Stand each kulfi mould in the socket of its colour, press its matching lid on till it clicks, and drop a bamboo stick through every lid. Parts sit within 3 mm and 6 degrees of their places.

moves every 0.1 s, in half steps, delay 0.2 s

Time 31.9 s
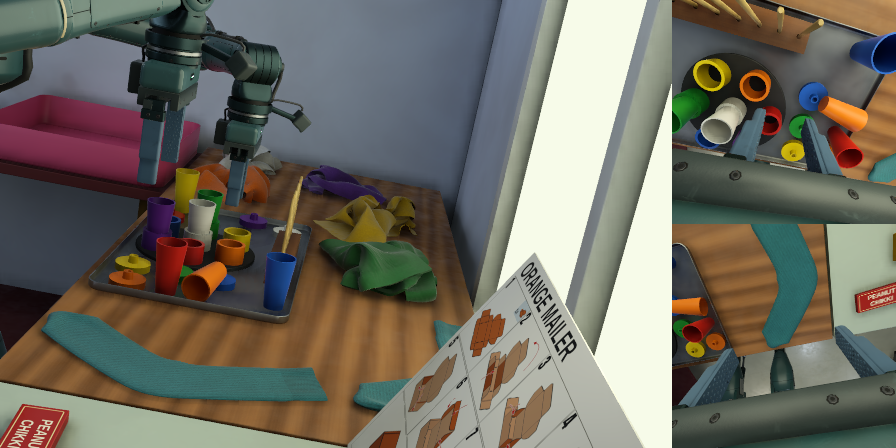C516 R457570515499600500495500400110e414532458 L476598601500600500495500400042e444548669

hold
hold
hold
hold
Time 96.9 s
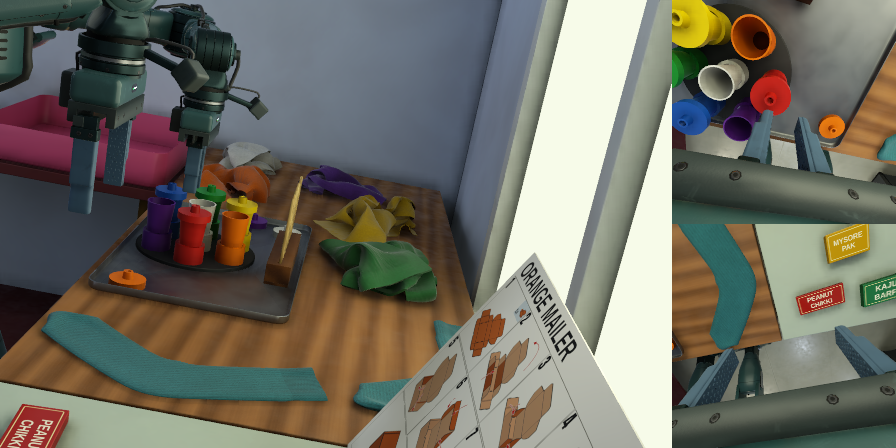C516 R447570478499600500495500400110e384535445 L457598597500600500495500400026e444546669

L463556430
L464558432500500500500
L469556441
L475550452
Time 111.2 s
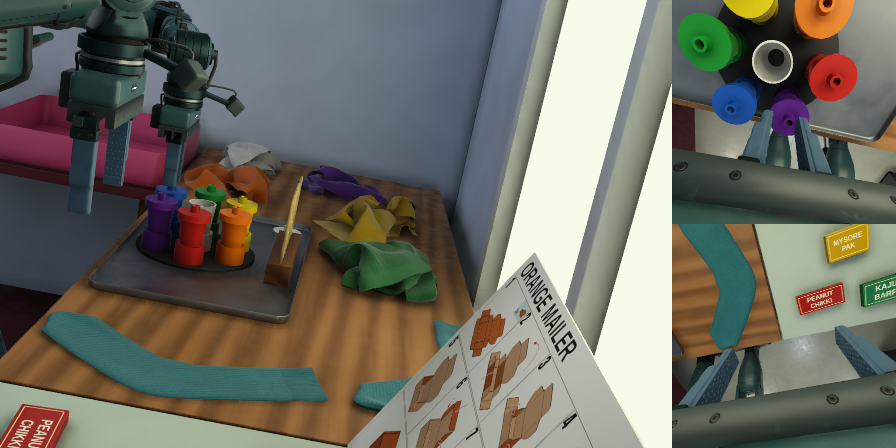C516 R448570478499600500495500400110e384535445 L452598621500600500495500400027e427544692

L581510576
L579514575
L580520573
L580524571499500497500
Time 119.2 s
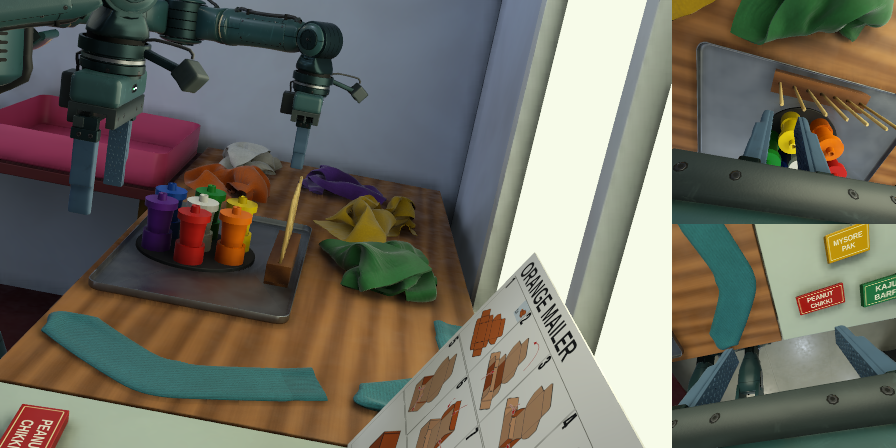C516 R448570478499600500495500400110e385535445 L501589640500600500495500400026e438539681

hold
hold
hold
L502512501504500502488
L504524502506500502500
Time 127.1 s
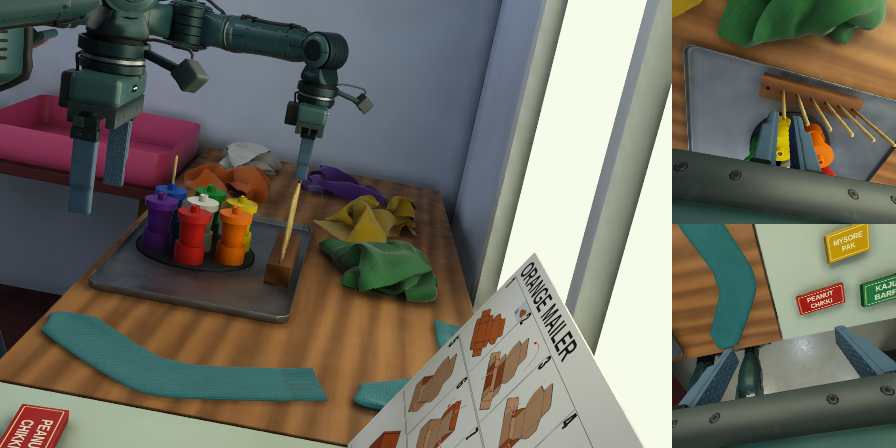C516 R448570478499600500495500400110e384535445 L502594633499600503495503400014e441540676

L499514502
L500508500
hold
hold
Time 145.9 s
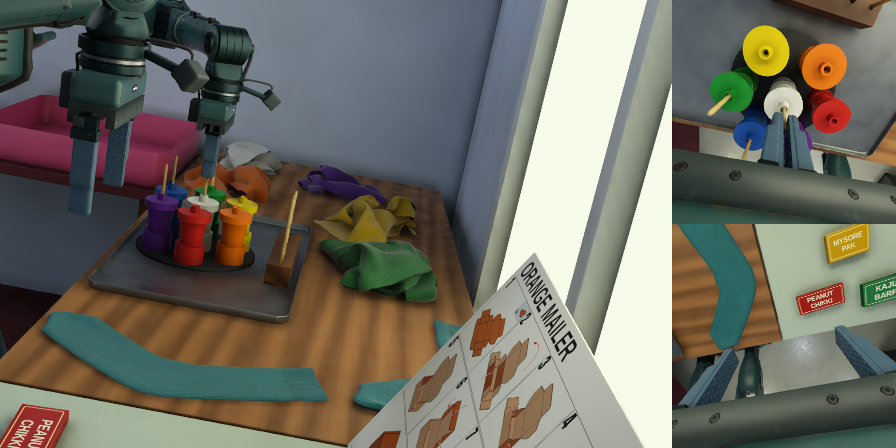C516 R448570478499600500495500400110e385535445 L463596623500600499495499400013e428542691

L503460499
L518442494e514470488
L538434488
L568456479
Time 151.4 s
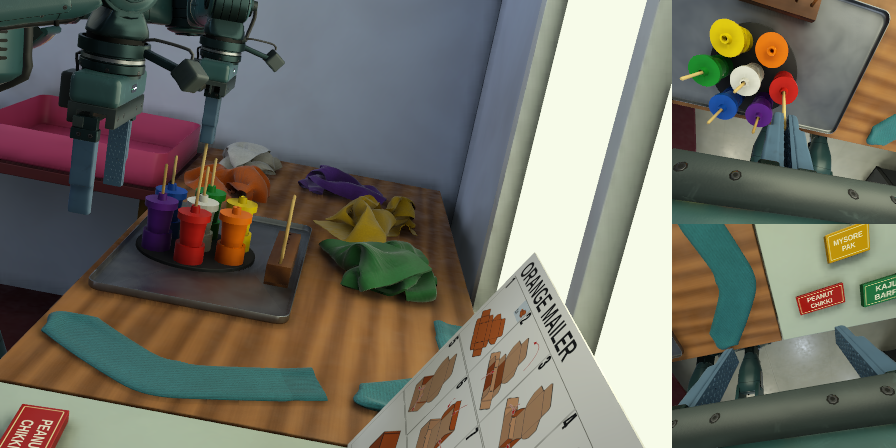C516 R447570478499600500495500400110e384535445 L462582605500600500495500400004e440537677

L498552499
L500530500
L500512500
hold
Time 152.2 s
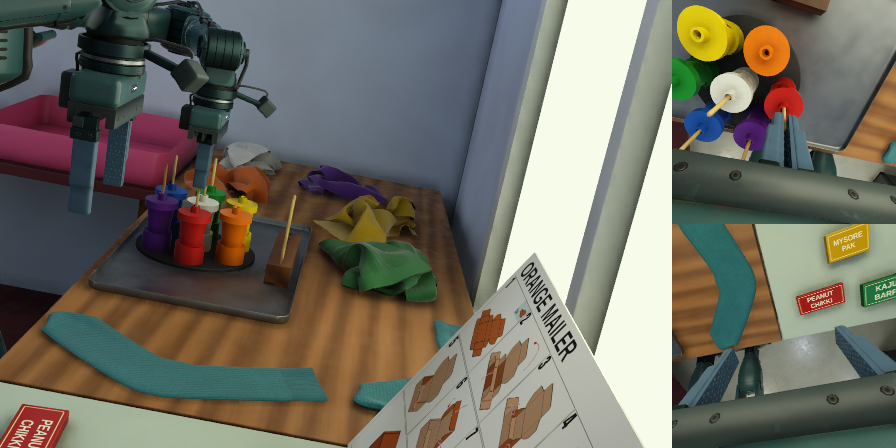C516 R447570478499600500495500400110e384535445 L462596605500600500495500400007e439543678

L504464500
L524448499
L548444499e511468485
L574462499e517476477
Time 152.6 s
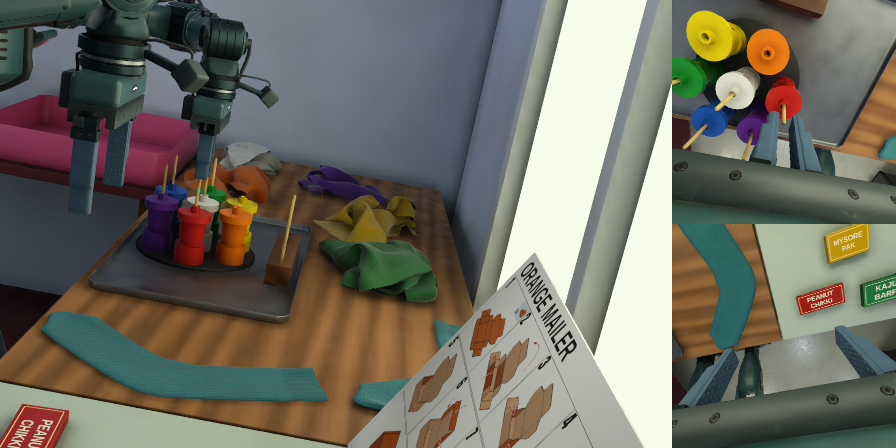C516 R447570478499600500495500400110e384535445 L464589605500600500495500400014e440540677

L591486500e518492468
L598504500e520502463
L598510500e520502458
L587516500499500497500e520502458
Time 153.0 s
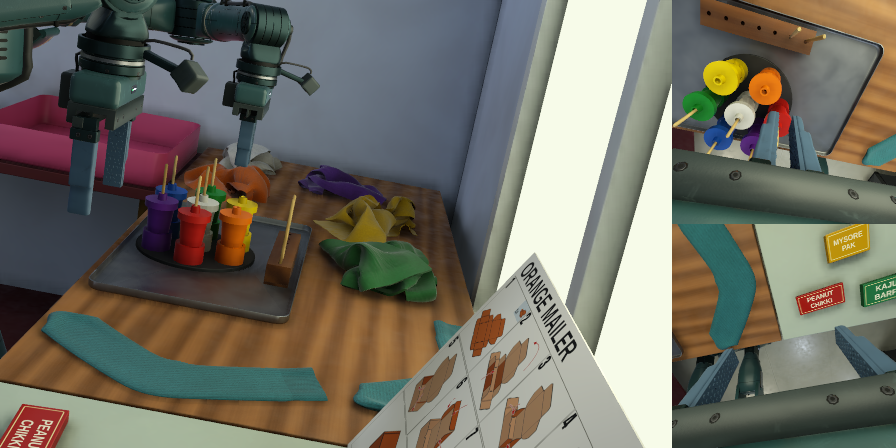C516 R448570478499600500495500400110e384535445 L483584605499600500495500400014e444537670

L574520501e516502461
L551520502
L528516501
L512510498
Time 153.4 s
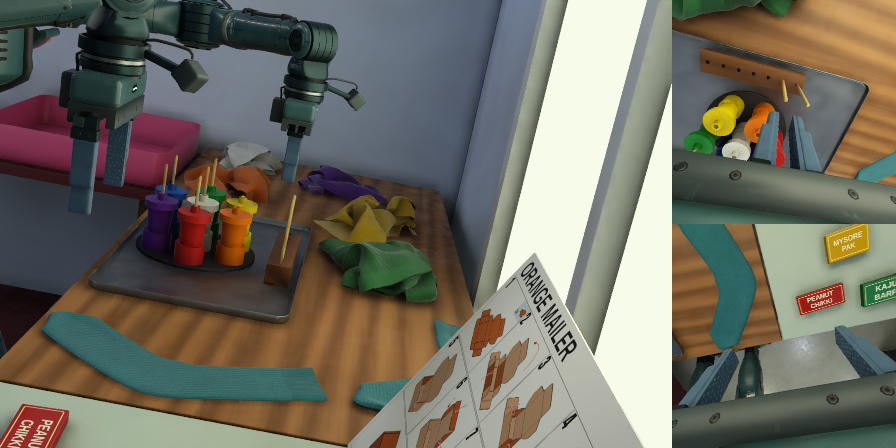C516 R448570478499600500495500400110e385535445 L498588605500600500495500400014e448538662

hold
hold
hold
L500512500504500502500
L500524500507500503500
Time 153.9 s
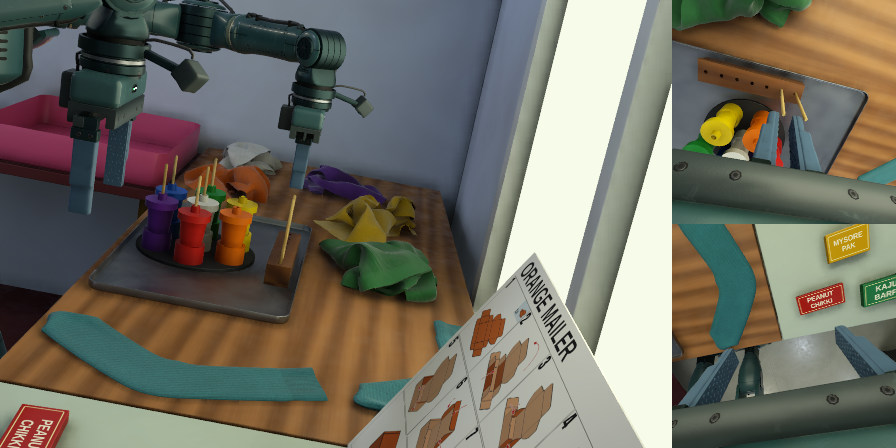C516 R448570478499600500495500400110e385535445 L500589605500600500495500400014e448538661

L500530500
L499532502
L499524502
L500514500
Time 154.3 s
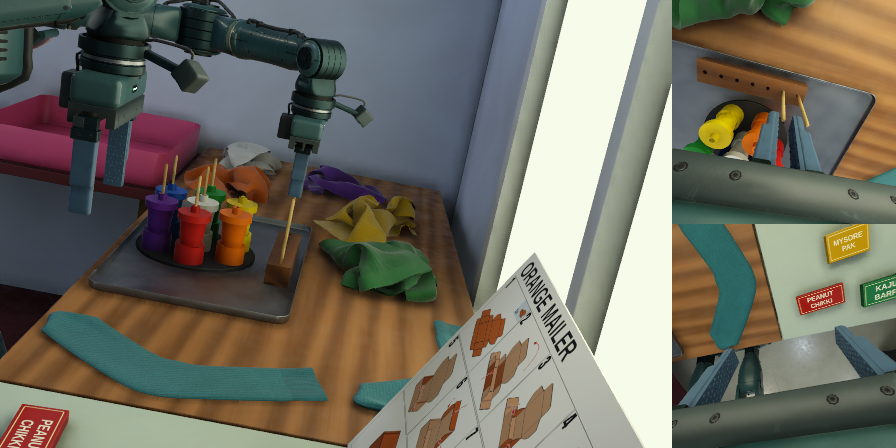C516 R448570478499600500495500400110e385535445 L500594605499600503495503400014e449541659

hold
L500502500
hold
hold
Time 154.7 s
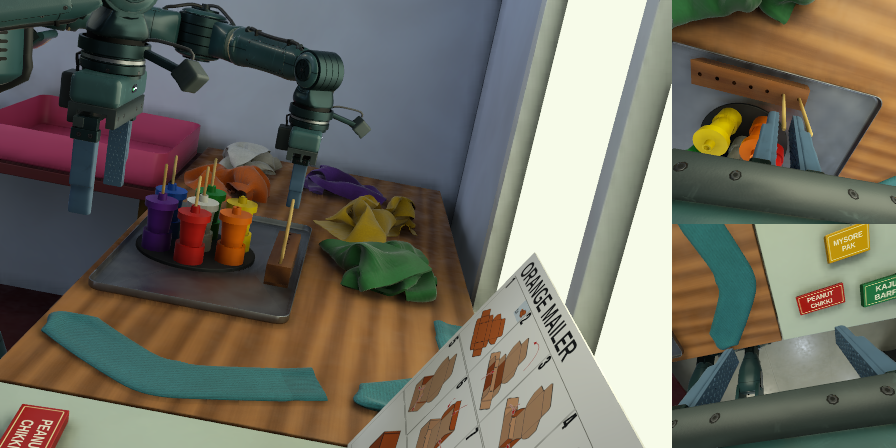C516 R448570478499600500495500400110e385535445 L500597605499600503495503400014e449542659

L500500500500500500486
hold
hold
hold
hold
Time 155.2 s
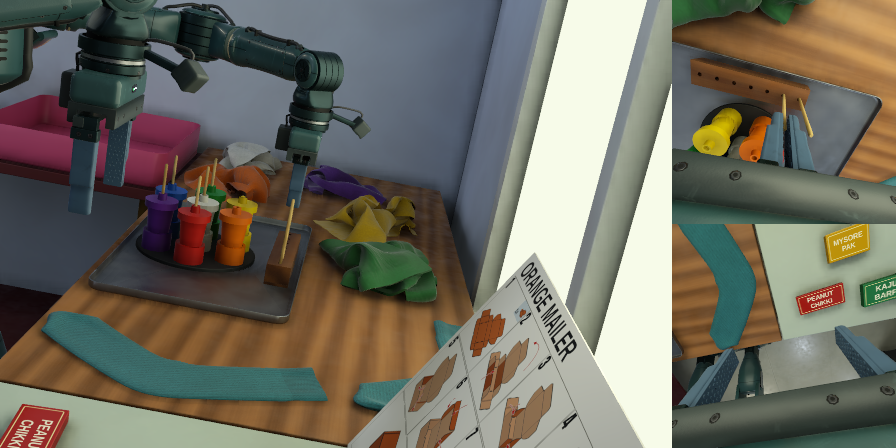C516 R448570478499600500495500400110e385535445 L500597605499600503495503400004e449542659

hold
L500488500
L501470498
L500446500
L497424503
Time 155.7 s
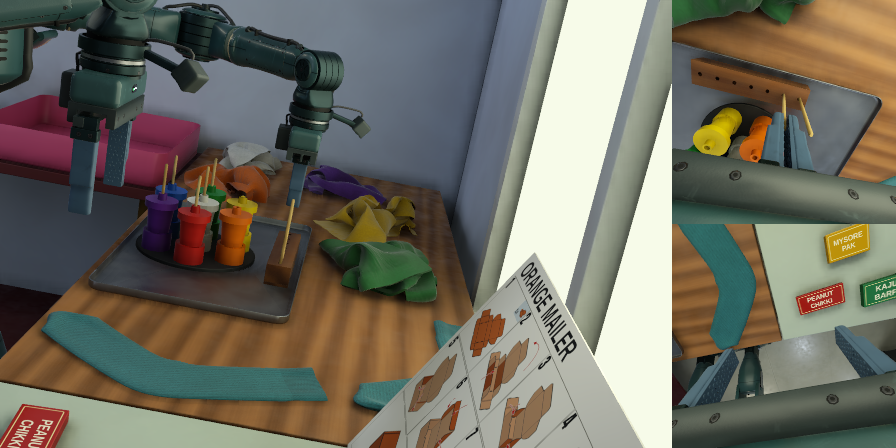C516 R448570478499600500495500400110e385535445 L500595605499600503495503400004e449540659

L483418519
L463428547498500499500e477468560
L445446568e461476586
L438458578496500500500e453482591
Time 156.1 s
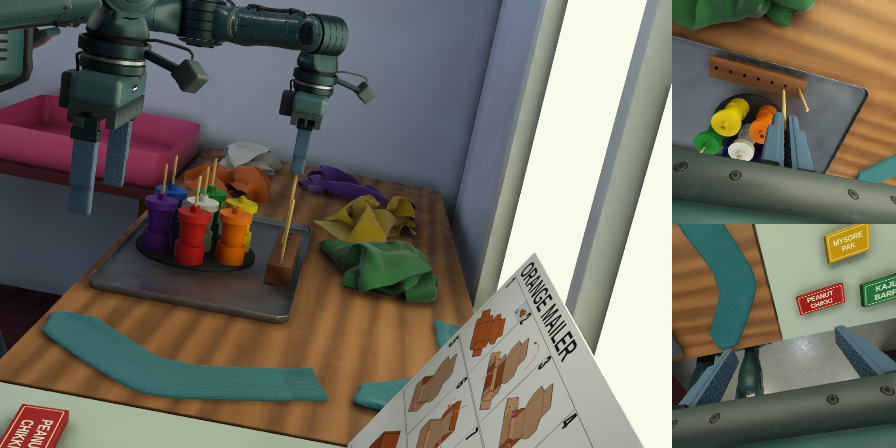C516 R448570478499600500495500400110e385535445 L497580608500600503495503400004e446533665

L440468574e449490583
L445478568497500501500e454498567
L458488554
L472500534
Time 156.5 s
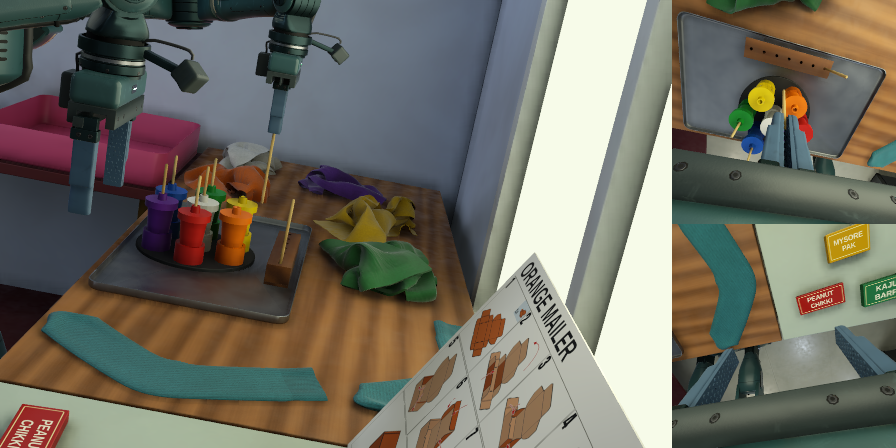C516 R448570478499600500495500400110e385535445 L484571624500600501495501400004e435531683

L487506516
hold
hold
L500500500
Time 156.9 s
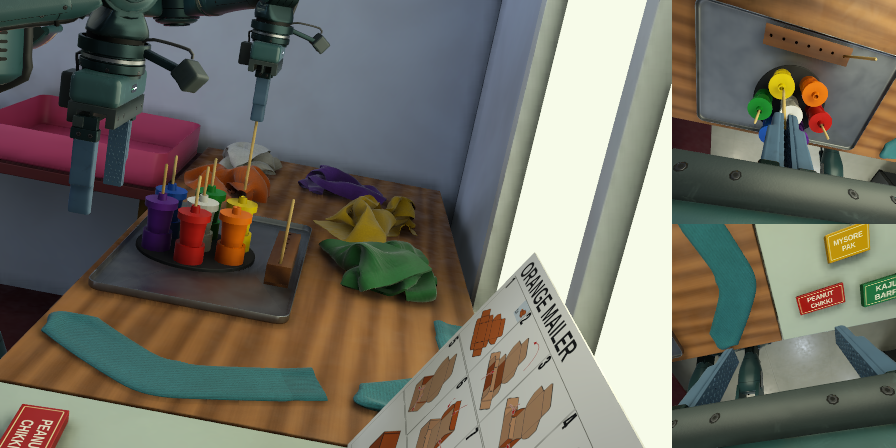C516 R448570478499600500495500400110e385535445 L479571631500600500495500400004e432532688

hold
L501504503
L502512505
L500522504
L499530502
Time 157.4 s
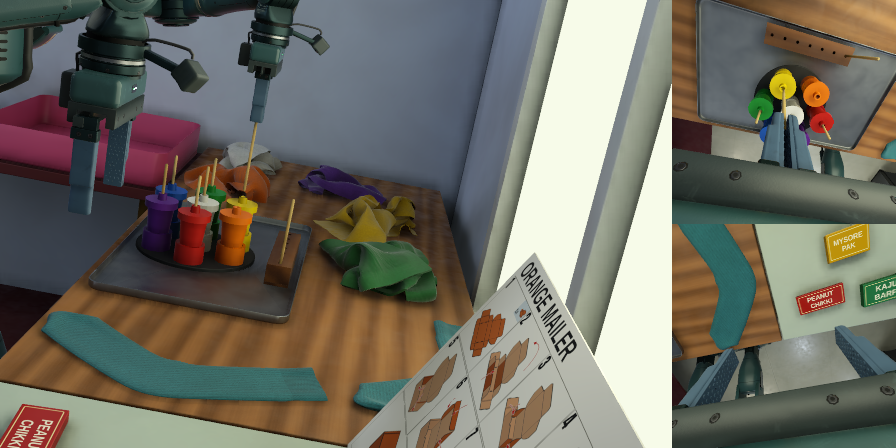C516 R448570478499600500495500400110e385535445 L479572632500600500495500400004e431532688

L500546500
L500564500
L501576498
L501578498
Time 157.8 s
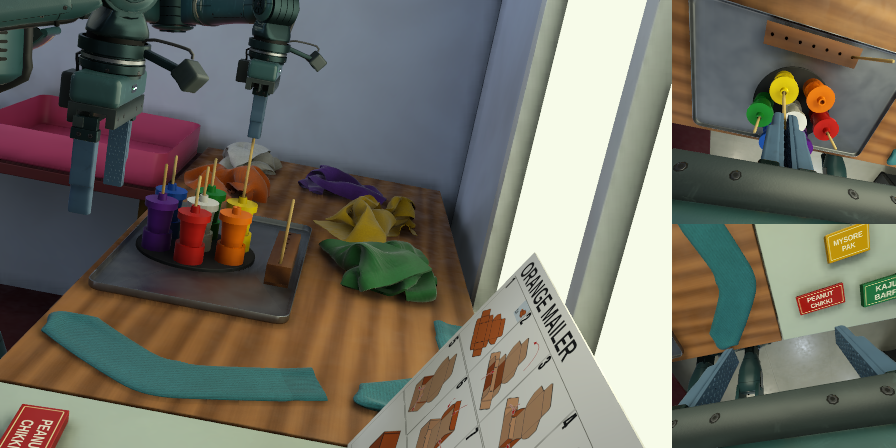C516 R448570478499600500495500400110e385535445 L479582632500600500495500400004e431537689

L500564500
L500540500
L500518500
L500506500
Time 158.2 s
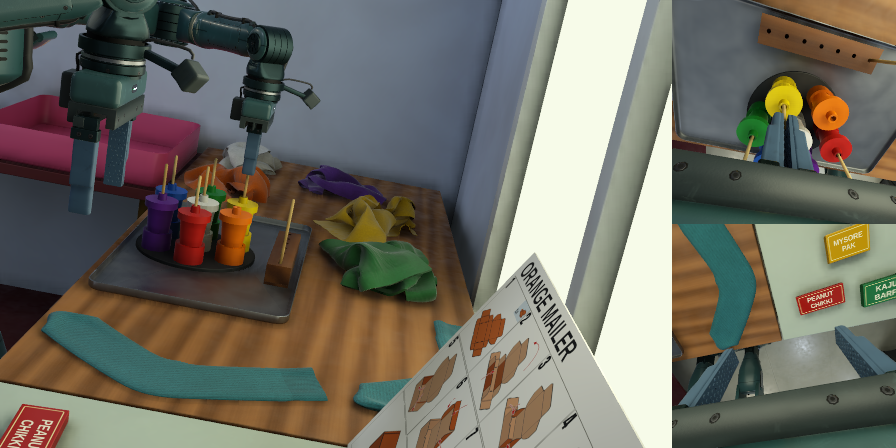C516 R448570478499600500495500400110e385535445 L479595631500600500495500400004e430542689

hold
hold
L500498500500500500510
L500494500
L500482500e503488497
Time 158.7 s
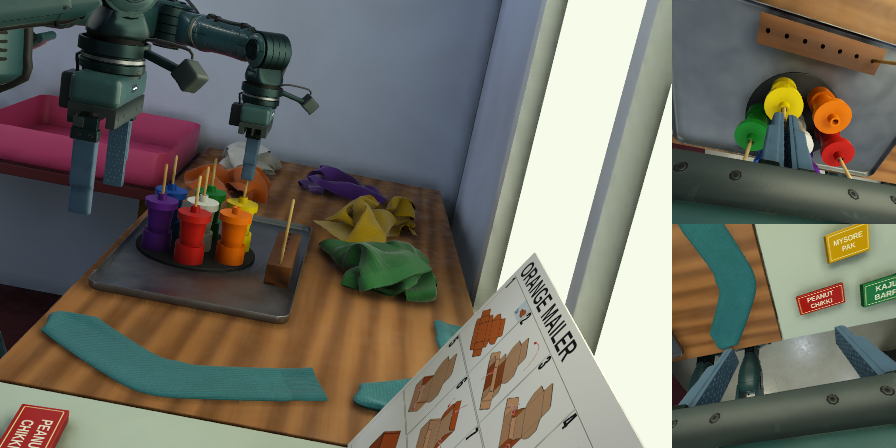C516 R448570478499600500495500400110e385535445 L479596631500600499495499400004e430543689

L501466498e503478499
L502444496
L505430487
L523446462
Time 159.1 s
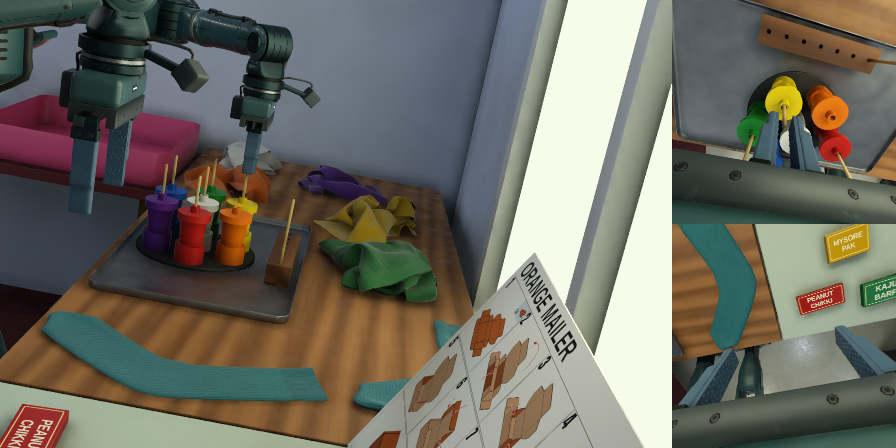C516 R448570478499600500495500400110e385535445 L479591631500600500495500400014e431539689

L540474437
L546494424
L547506420
L548514423
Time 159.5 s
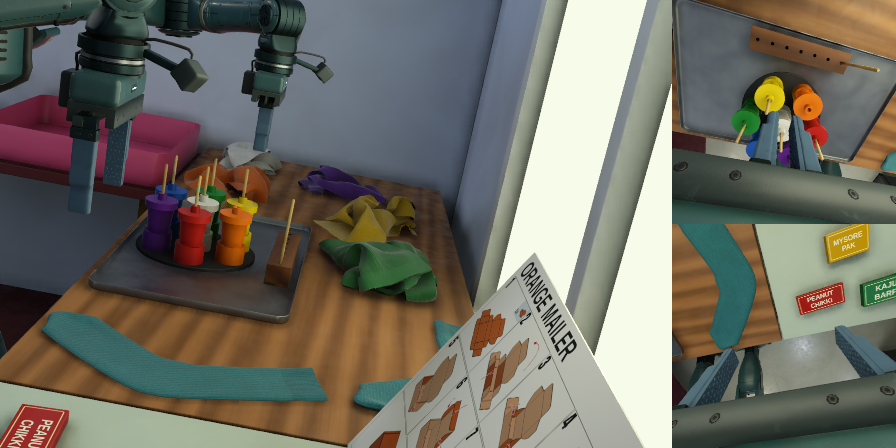C516 R448570478499600500495500400110e385535445 L485581621500600500495500400014e440536678

L547518426
L539524434
L532530446e521506441
L520528467e511504463
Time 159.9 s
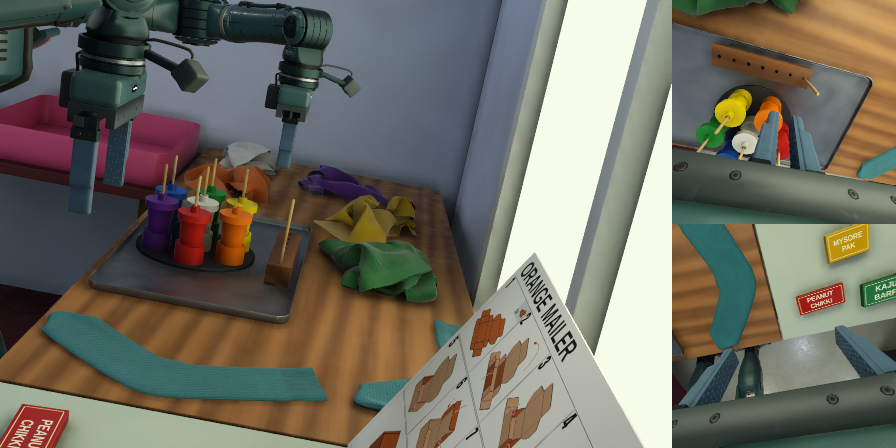C516 R448570478499600500495500400110e385535445 L496584605500600500495500400014e448537661

L511520485
L503510497
L501504498
hold
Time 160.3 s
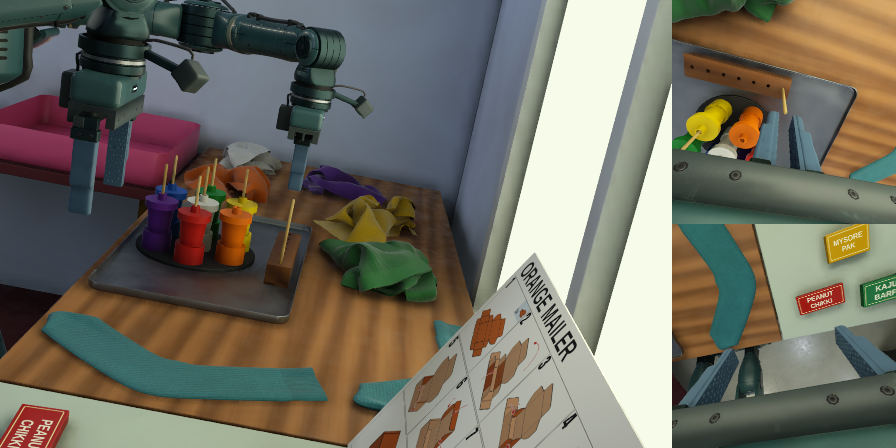C516 R448570478499600500495500400110e384535445 L499589598500600500495500400014e450538655

hold
L500512500504500502500
L500524500507498503500
L500530500
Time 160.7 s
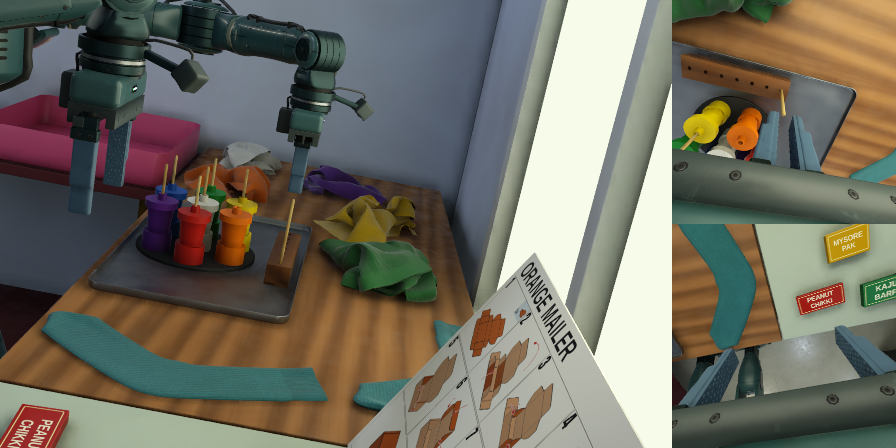C516 R447570478499600500495500400110e384535445 L500590598500600501495501400014e450539655

L499530502
L499524502
L500516500
hold
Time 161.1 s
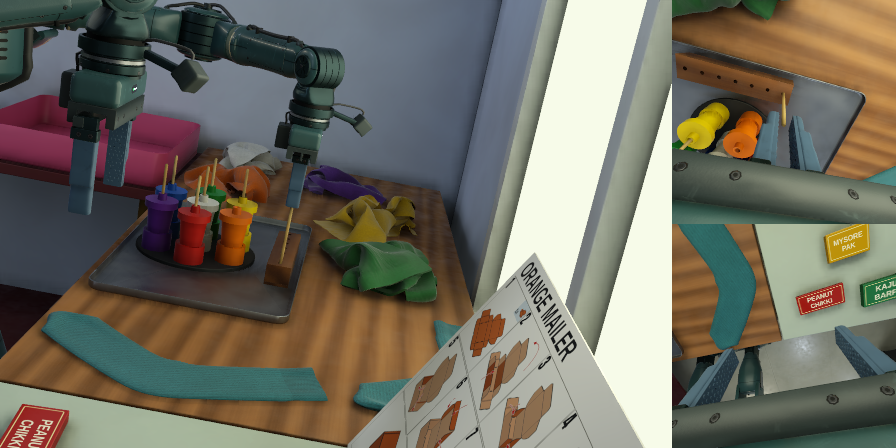C516 R448570478499600500495500400110e384535445 L499596598499600503496503400014e450542654

hold
hold
L500500500500500500486
hold
hold
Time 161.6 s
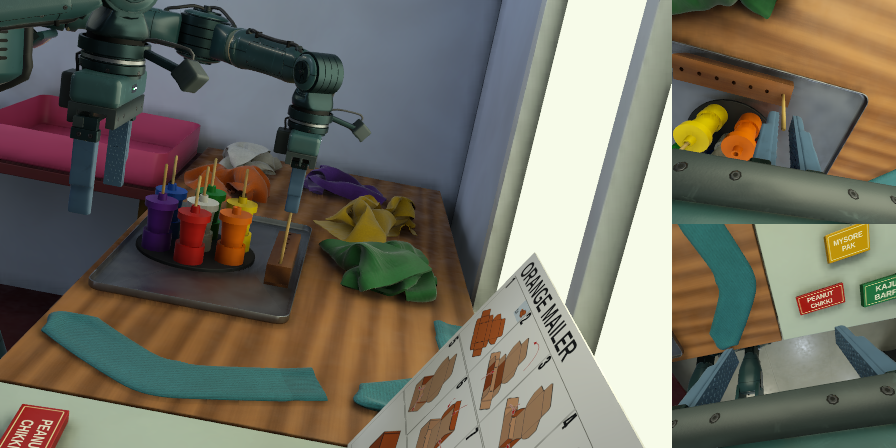C516 R448570478499600500495500400110e384535445 L499597598499600503496503400013e450542653

hold
hold
hold
L500490500
L501474498
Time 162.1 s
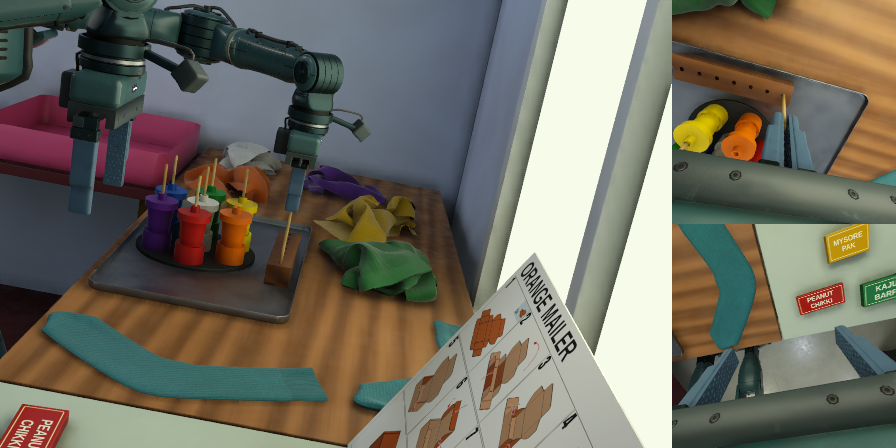C516 R448570478499600500495500400110e384535445 L499597598499600503496503400004e450542653

L498454499
L495434502
L482422512
L464424524498502499500e489462541
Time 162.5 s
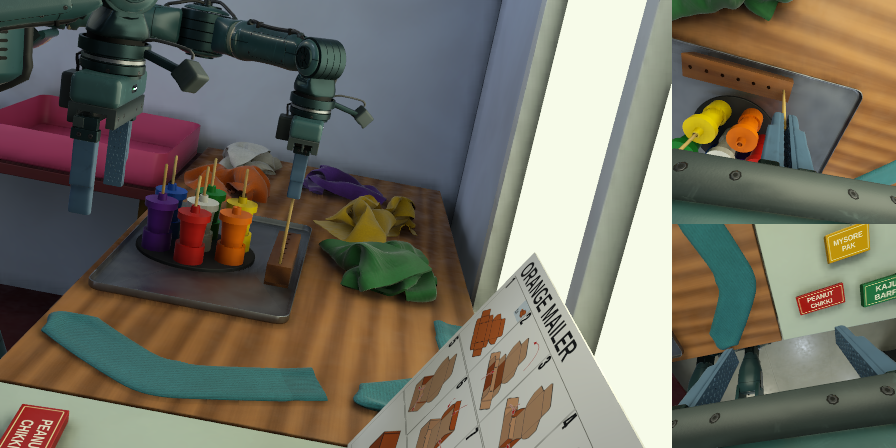C516 R448570478499600500495500400110e384535445 L499588598499600503496503400004e450538654

L448436536e478466562
Re499498502 L438448543498500499500
L438462543497500501500
L441472540497500501500
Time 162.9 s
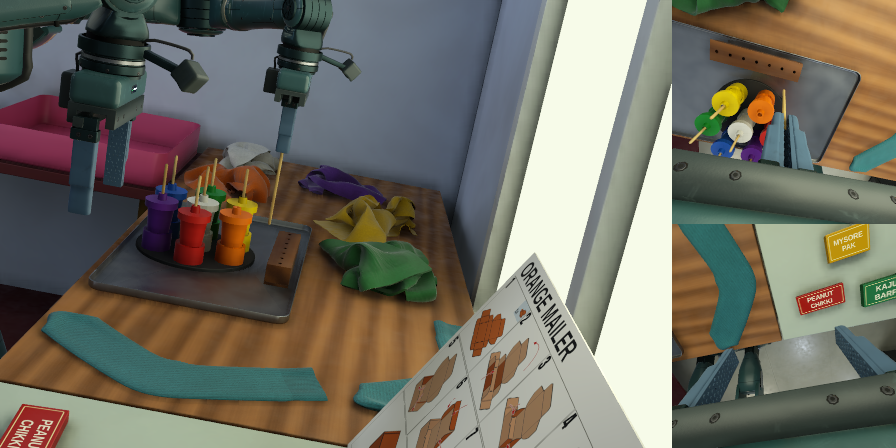C516 R447570478499600500495500400110e384535445 L488574606500600502495502400004e446531666

L453488534
L470498520
L485504511499500502500
L494504504
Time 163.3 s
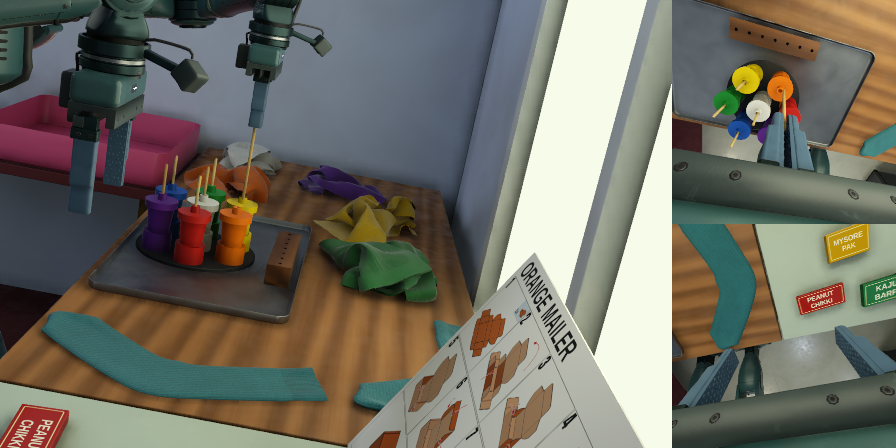C516 R447570478499600500495500400110e384534445 L478570613500600501495501400004e440530676

hold
hold
L504510502
L506522502
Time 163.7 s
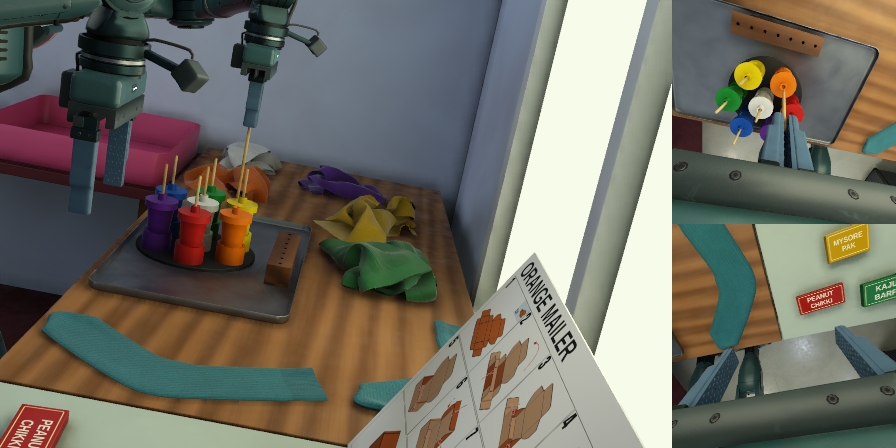C516 R448570478499600500495500400110e384534445 L478570613500600500495500400004e440531677

L504530502
L500536500
L498554499
L500570500
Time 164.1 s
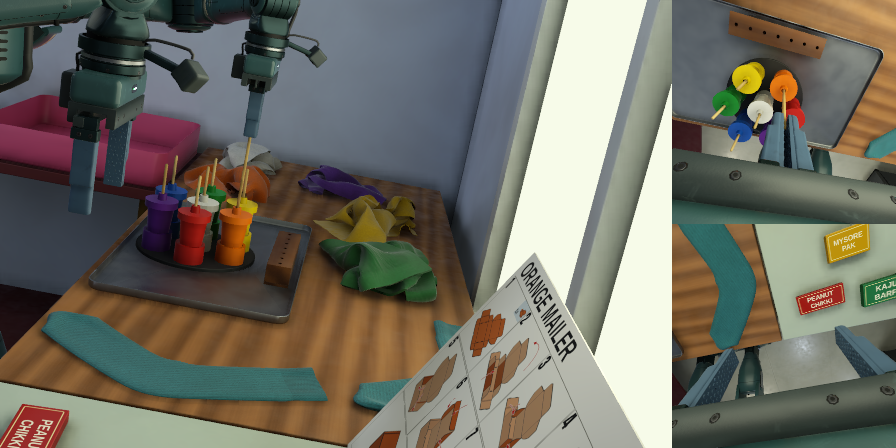C516 R448570478499600500495500400110e384534445 L478576613500600500495500400004e440534677

L500578500
L500576500
L500554500501498498500
L500528500
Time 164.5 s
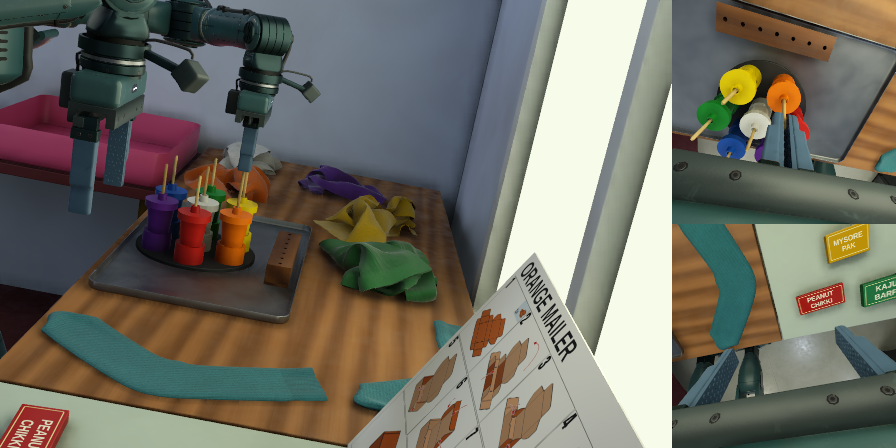C516 R448570478499600500495500400110e384534445 L478592613499600500495500400004e439541678

L498510499500500500500
hold
hold
L500500500500500500540
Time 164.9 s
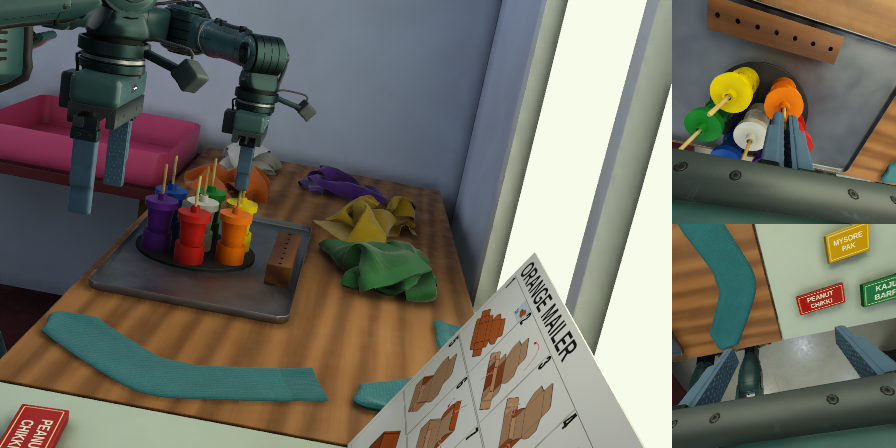C516 R448570478499600500495500400110e384534445 L478596613500600500495500400004e439543678

L500496500500500500540
L500480500500500500540
L498458499500500500540
L487436501500500500535e500466504
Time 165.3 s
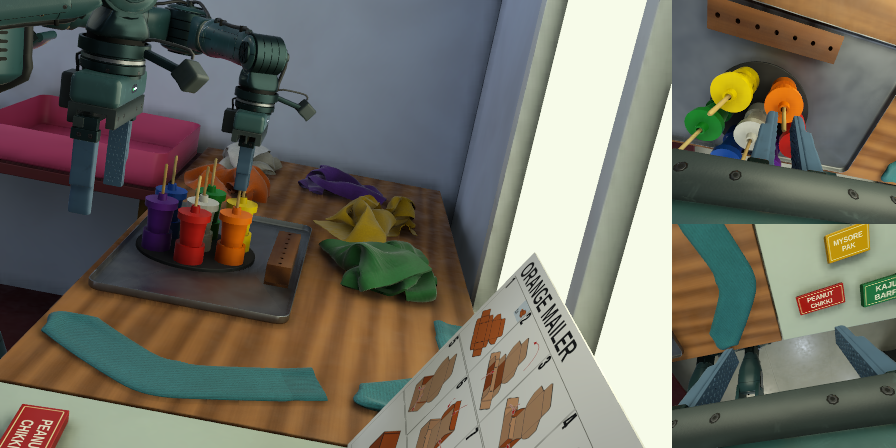C516 R448570478499600500495500400110e384534445 L478594613500600500495500400025e439542678

L471422501
L445428502
L420444503
L415464505
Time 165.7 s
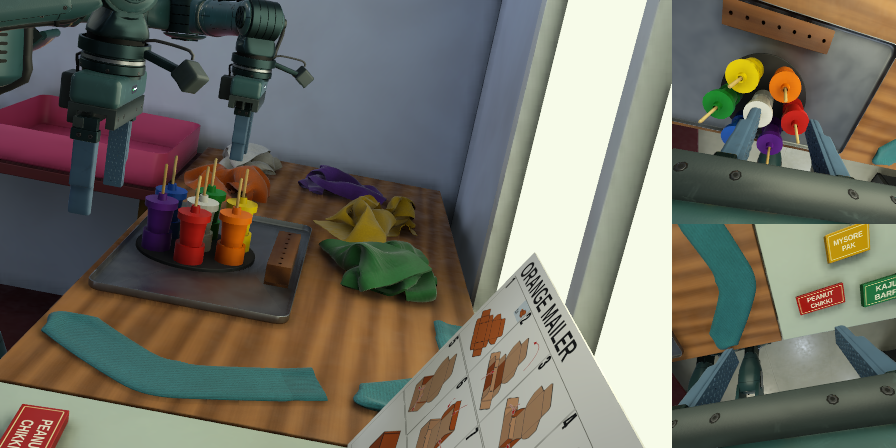C516 R448570478499600500495500400110e384535445 L471579613501600500495500400060e438535681

L422480504
L443492502
L467498501
L485500500
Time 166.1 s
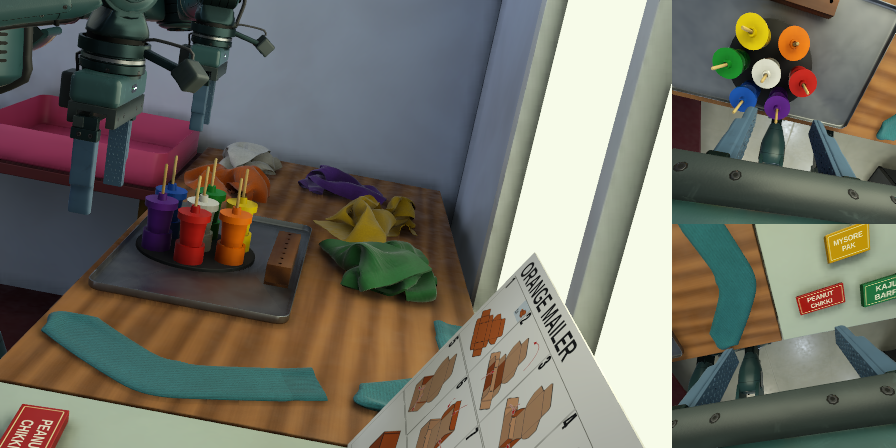C516 R447570478499600500495500400110e384535445 L455574614501600500496500400060e434533686

hold
hold
hold
hold
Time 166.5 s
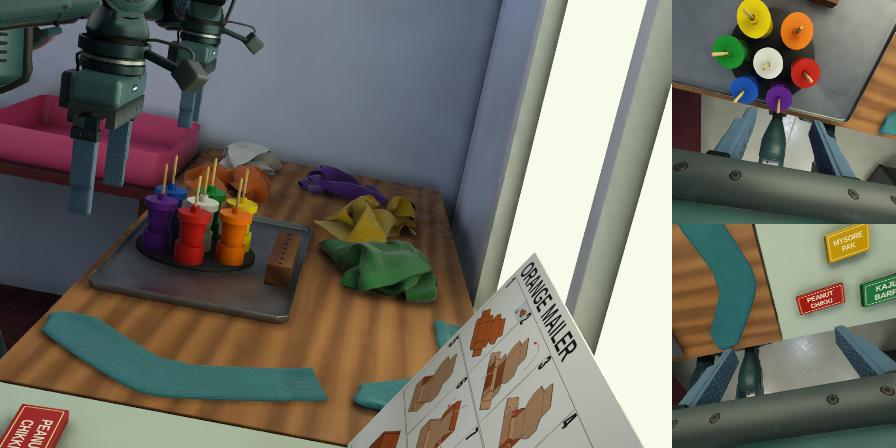C516 R448570478499600500495500400110e384535445 L453574614500600500496500400060e433533686

hold
hold
hold
hold
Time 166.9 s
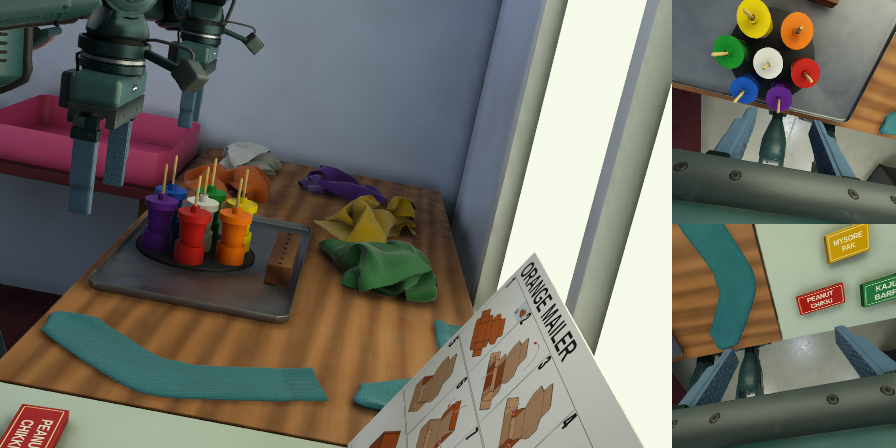C516 R448570478499600500495500400110e384535445 L453574614500600500495500400060e433533686

hold
hold
hold
hold
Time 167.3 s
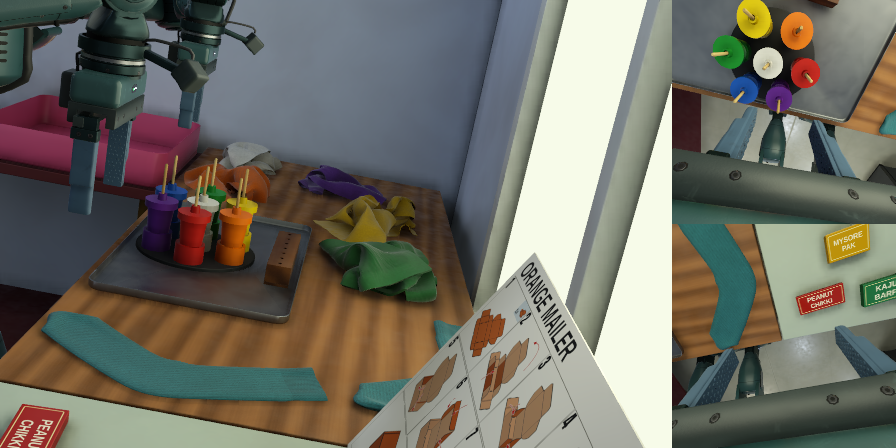C516 R448570478499600500495500400110e384535445 L453574614500600500495500400060e433533686

done
